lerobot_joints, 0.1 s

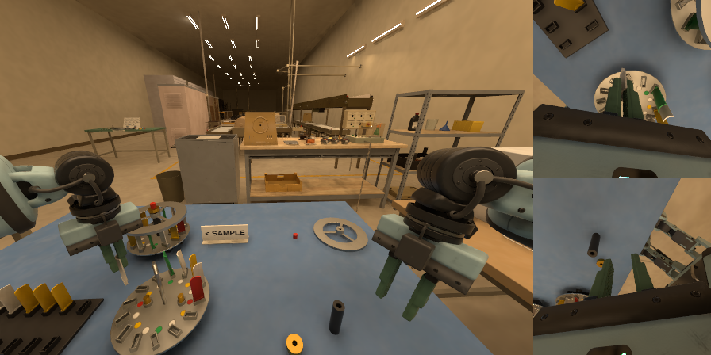R joints 136 57 -83 117 -62 94 -56, 414 -217 155, -12 24 -96, -87 -49 -1, 28. L joints 142 51 -100 94 -77 95 91, 538 304 124, -1 1 -100, 75 -67 -1, 5. Torso joints 342. Base. Camera 229 -4 433, 93 -4 -35, -5 -100 0
{"right_j1.pos": 135.6, "right_j2.pos": 57.2, "right_j3.pos": -82.9, "right_j4.pos": 116.8, "right_j5.pos": -61.6, "right_j6.pos": 93.9, "right_j7.pos": -55.6, "right_grip.pos": 26, "left_j1.pos": 141.7, "left_j2.pos": 50.6, "left_j3.pos": -100.0, "left_j4.pos": 94.4, "left_j5.pos": -77.0, "left_j6.pos": 95.2, "left_j7.pos": 91.5, "left_grip.pos": 5, "t1.pos": 342.3, "forward.pos": 0.0, "left.pos": 0.0, "turn_left.pos": 0.0}

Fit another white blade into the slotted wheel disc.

{"right_j1.pos": 135.5, "right_j2.pos": 57.2, "right_j3.pos": -82.9, "right_j4.pos": 116.8, "right_j5.pos": -61.6, "right_j6.pos": 93.9, "right_j7.pos": -55.6, "right_grip.pos": 26, "left_j1.pos": 140.5, "left_j2.pos": 43.3, "left_j3.pos": -99.8, "left_j4.pos": 89.3, "left_j5.pos": -76.2, "left_j6.pos": 94.1, "left_j7.pos": 105.6, "left_grip.pos": 0, "t1.pos": 342.3, "forward.pos": 0.0, "left.pos": 0.0, "turn_left.pos": 0.0}
